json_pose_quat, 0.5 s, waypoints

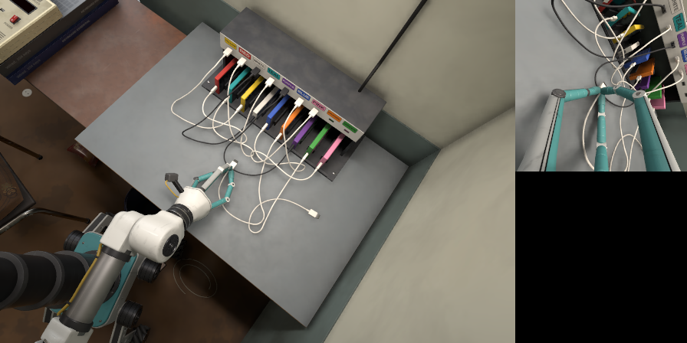R 430 -363 15, 82 -22 -54, 4 -91 42, 0, tips 0 -8 199, 4 2 198, -6 5 199. Base. Camera 180 -464 841, 32 3 -95, 33 -94 8
{"arm": {"position": [0.430, -0.363, 0.015], "rotation": [0.183, 0.869, 0.116, 0.445], "gripper": 0.000, "thumb": [0.000, -0.008, 0.199], "index": [0.004, 0.002, 0.198], "middle": [-0.006, 0.005, 0.199]}, "base": [0.000, 0.000, 0.000]}

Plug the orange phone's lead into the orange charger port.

{"arm": {"position": [0.429, -0.363, 0.029], "rotation": [0.209, 0.830, 0.111, 0.505], "thumb": [0.000, -0.002, 0.197], "index": [-0.001, -0.001, 0.196], "middle": [0.001, 0.000, 0.196]}}
